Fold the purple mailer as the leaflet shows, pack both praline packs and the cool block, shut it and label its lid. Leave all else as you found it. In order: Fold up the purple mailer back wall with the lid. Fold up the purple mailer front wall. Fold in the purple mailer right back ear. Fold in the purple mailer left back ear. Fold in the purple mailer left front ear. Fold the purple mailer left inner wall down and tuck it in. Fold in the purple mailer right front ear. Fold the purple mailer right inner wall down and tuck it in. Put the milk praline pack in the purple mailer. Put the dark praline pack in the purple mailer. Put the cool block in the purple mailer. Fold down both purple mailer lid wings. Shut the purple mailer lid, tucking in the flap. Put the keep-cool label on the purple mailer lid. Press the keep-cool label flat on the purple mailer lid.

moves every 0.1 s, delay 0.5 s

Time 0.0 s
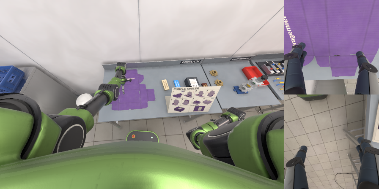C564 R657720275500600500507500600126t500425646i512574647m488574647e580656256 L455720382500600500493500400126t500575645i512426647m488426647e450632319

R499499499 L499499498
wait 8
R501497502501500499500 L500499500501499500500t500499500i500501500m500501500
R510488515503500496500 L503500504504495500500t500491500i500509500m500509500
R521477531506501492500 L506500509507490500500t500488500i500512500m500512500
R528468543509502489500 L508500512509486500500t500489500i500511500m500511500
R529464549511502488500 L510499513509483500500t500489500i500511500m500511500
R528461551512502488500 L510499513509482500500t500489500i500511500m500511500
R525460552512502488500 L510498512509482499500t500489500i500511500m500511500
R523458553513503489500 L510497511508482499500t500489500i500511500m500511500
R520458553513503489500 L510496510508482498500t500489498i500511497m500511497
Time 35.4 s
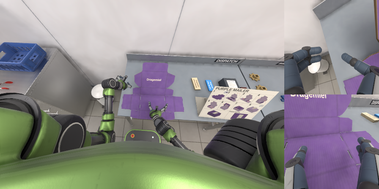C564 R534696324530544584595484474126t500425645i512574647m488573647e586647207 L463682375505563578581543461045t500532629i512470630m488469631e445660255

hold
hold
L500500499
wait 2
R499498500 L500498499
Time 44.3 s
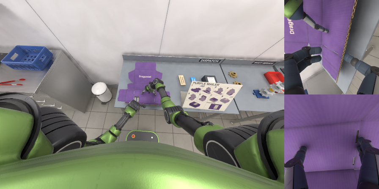C563 R519737370501600501600499494126t500424645i512574646m488575646e549649290 L489721344505565576496576436049t500535630i512470630m488469631e438659243

hold
Ri500496501 L502500515501500500500
L502502528
Rt500502501m500495501 L503508538498500500500
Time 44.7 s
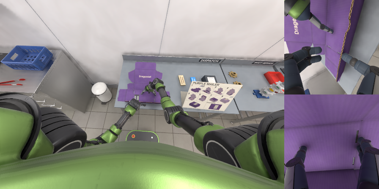C564 R519737370501600500600499493126t500424645i512574647m488574647e549649290 L489719346504563577496578437045t500532629i512470630m488469631e439659244

L502515539494500500500
L502520535490500500500t500499500
L502522528488499500500t500501501
Rt500503501 L501517517490499500500t500503502
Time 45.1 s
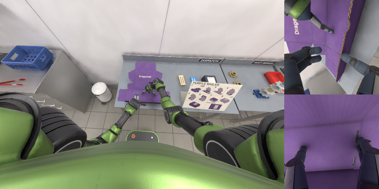C563 R519737370501600501600499493126t500424645i512574647m488574647e549649290 L489719348504563578496578438044t500530629i512470630m488469631e439660244

Lt500504502
Ri500496502 Lt500505503
Rm500495502 Lt500507503
Lt500508504
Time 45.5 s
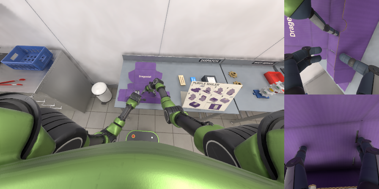C563 R519737370500600501600500493126t500424645i512574646m488574646e549649290 L489723360504567574496574433040t500526627i512470630m488469631e446660254

Lt500509504
Rt500503502m500495503 Lt500510504
Lt500510504
Lt500511505
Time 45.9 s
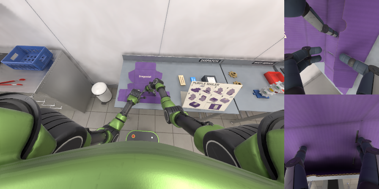C563 R519737370500600501600500493126t500424645i512574646m488574646e549649290 L490726363504572569497569428040t500526627i512470630m488469631e449660262

Lt500511505
Rt500503501
Lt500511504
hold
